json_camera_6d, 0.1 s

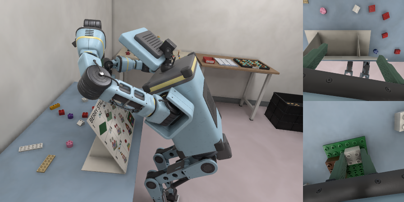R -338 -88 1475, -10 88 47, -100 -9 -4, 30. L -276 -139 940, -9 88 47, 25 -44 86, 110. Base. Camera 681, 9 -88 -47
{"right": {"position": [-0.338, -0.088, 1.475], "rotation": [-0.005, 0.471, -0.882, -0.995, -0.090, -0.042], "gripper": 0.030}, "left": {"position": [-0.276, -0.139, 0.940], "rotation": [-0.964, -0.196, 0.178, 0.248, -0.439, 0.863], "gripper": 0.110}, "base": [0.000, 0.000, 0.000]}

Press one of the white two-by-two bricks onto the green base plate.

{"right": {"position": [-0.339, -0.079, 1.479], "rotation": [-0.005, 0.470, -0.882, -0.995, -0.087, -0.041], "gripper": 0.020}, "left": {"position": [-0.277, -0.139, 0.940], "rotation": [-0.964, -0.196, 0.178, 0.248, -0.439, 0.863], "gripper": 0.110}, "base": [0.000, 0.000, 0.000]}
